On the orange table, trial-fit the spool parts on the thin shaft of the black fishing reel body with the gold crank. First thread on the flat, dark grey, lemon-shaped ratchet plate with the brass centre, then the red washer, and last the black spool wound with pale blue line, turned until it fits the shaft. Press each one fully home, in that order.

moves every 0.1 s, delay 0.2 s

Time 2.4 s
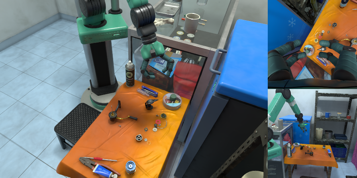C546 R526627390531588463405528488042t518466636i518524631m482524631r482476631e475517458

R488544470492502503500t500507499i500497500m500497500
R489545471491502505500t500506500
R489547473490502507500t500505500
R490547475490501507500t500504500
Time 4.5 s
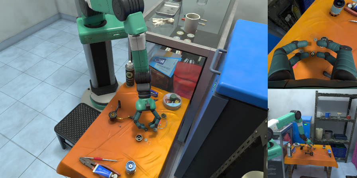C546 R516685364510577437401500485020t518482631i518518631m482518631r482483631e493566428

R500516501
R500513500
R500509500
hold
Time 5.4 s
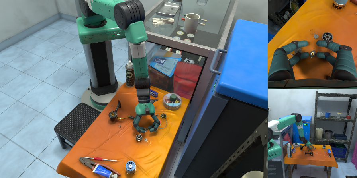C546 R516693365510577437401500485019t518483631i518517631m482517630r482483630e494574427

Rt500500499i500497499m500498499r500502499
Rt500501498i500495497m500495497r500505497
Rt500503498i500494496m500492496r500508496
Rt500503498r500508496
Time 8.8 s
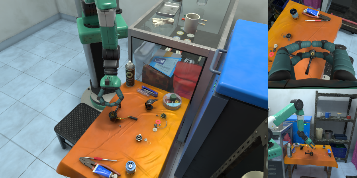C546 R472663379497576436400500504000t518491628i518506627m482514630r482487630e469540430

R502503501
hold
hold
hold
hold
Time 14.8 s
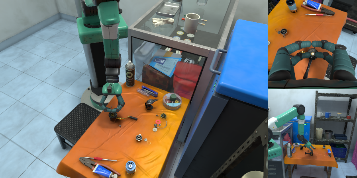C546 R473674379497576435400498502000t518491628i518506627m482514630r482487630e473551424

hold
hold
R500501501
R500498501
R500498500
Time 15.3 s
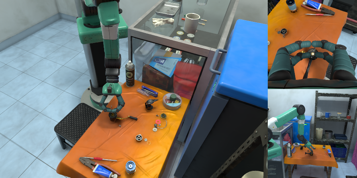C546 R473674379497576435400498502000t518491628i518506627m482515630r482487630e473551424

hold
hold
hold
hold
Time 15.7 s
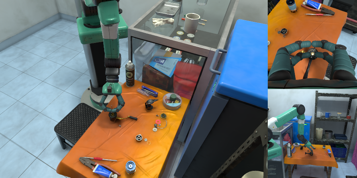C546 R473674379497576436400498502000t518491628i518506627m482514630r482487630e473551425

hold
R500502500
R500503500
hold
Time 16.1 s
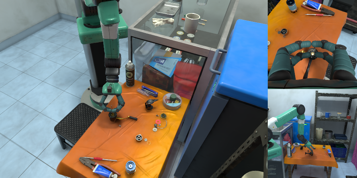C546 R473674379497576435400498502000t518491628i518506627m482514630r482487630e473551425

R500502501
hold
hold
hold
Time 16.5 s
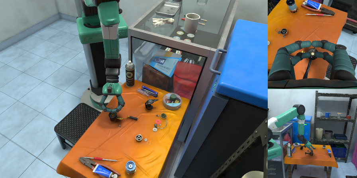C546 R473674379497576435400498502000t518491628i518506627m482514630r482487630e473551424

Rt500499501i500501501m500493497r500507497
Rt500495502i500506502m500498498r500501499
Rt500491502i500512503m500504499r500496500
Rt500491502i500513503m500506500r500493500
Ri500509502m500506501r500493501
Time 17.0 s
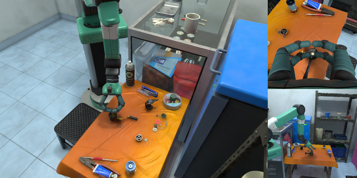C546 R473674379497576435400498502002t518489629i518507627m482514630r482487630e473551424

Rm500503501r500496501
hold
hold
hold
hold
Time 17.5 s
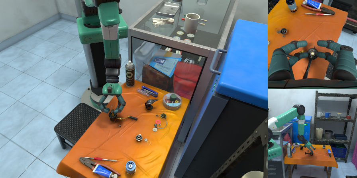C546 R473675379497576435400498502024t518480631i518520630m482520630r482480631e473551424

R500489500t500497500i500503500m500503500r500498500
R500476500
R503464499500499500500t500498500m500502500r500498500
R510461499
R527469498499497500500
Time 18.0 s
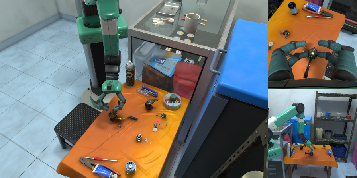C546 R473668379497576435400498502029t518478630i518522630m482522631r482478631e472547426

R544482498498496501500
R552494497497495501500
R554499497497495500500
R554501497498495499500
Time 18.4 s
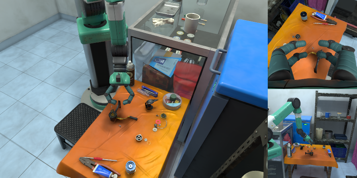C546 R486657378500575434400497498029t518477631i518523630m482522631r482478631e476537436

R555502497498496498500
R553505497498497498500
R552510496499497498500
R549519497500497498500
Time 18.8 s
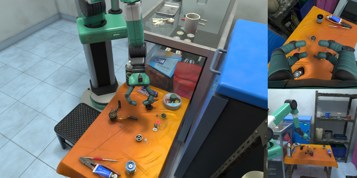C546 R509658377505573432400499492029t518477631i518523630m482522631r482478631e489540440

R542528497501499498500
R529538498502501499500
R518544499503502500500
R508541500504503501500
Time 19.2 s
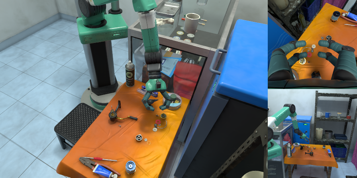C546 R529667376508573432401501489029t518477631i518523630m482522631r482478631e500551442

R503534500503503501500
R500523500502502500500
R499514500
R499508500
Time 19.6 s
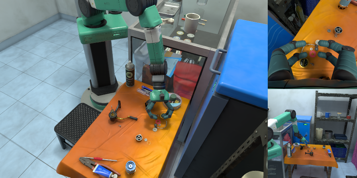C546 R532683376504576435400500494029t518477631i518523630m482522631r482478631e506566440

R500505500
hold
hold
hold
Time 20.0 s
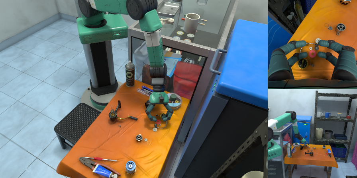C546 R531686376504577436400500494029t518477631i518523630m482522631r482478631e507569439

R500506499
R500511499
R500514499
R500512500
R500509500
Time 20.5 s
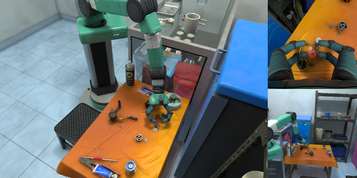C546 R532689376504577436400500494029t518477631i518523630m482522631r482478631e507572438

R500505500
R500503500
hold
hold
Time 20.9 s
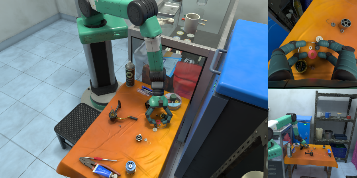C546 R532692376504577436400500494029t518477631i518523630m482522631r482478631e508575438

Rt500506500i500495500m500495500r500505500
hold
Rt500505500i500495500r500505500
Rt500503500i500496500m500496500r500504500
Rt500499499i500498499m500498499r500503499
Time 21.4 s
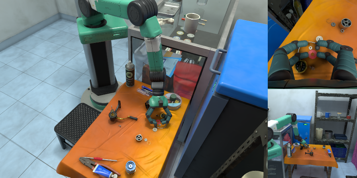C546 R532693376504577436400500494022t518482631i518520630m482519630r482481630e508575438

Rt500500498i500496497m500494497r500506497
Rt500502498i500494497m500492496r500509496
hold
hold
hold
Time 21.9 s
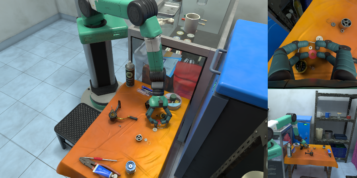C546 R532693376504577436400500494014t518484629i518514628m482519630r482482631e508575438

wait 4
R500495500
R500488500
R500478500499499500500
R500470500498498500500
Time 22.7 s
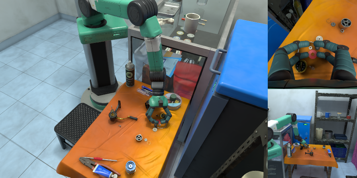C546 R531692376504577436400500494009t518486628i518511627m482519630r482482631e508575438

R498460500497497499500
R495453500496497498500
R487451501496498499500
R478454502497498499500
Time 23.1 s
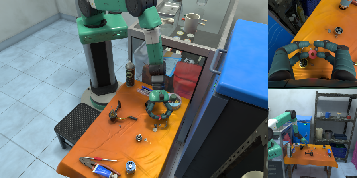C546 R531680376506575434400501491009t518486628i518511627m482519630r482482631e505564440

R465464502498500500500
R453476502500502501500
R447489502501503502500
R445496502502504502500
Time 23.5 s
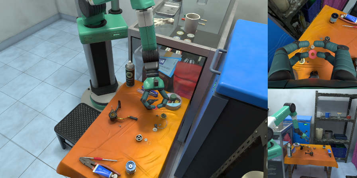C546 R525662376510572431401502488009t518486628i518511627m482519630r482482631e497547442

R445500503503505502500
R445500503503505502500
R447500503502506501500
R450501503502506500500
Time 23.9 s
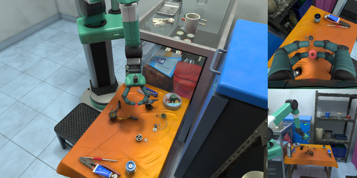C546 R499658377504574432400500494009t518486628i518511627m482519630r482482631e485540438

R458502502502505500500
R467504501502504500500
R479507501501503500500
R490509500
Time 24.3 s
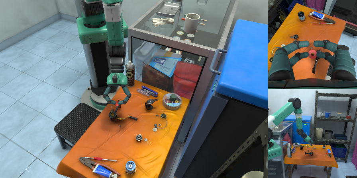C546 R480658378499575434400500501009t518486628i518511627m482519630r482482631e473537434

R497507500
R499505500
hold
R500501500501500500500
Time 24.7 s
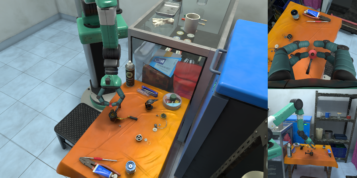C546 R473661379497576435400500504009t518486628i518511627m482519630r482482631e470539431

hold
hold
R500503500
R500508501
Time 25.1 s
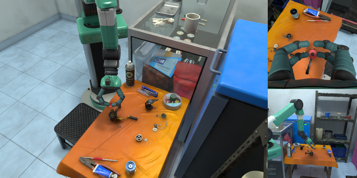C546 R472662379497577436400500504009t518486628i518511627m482519630r482482631e470539431

R500514501
R500519500
R500520500
R500517500
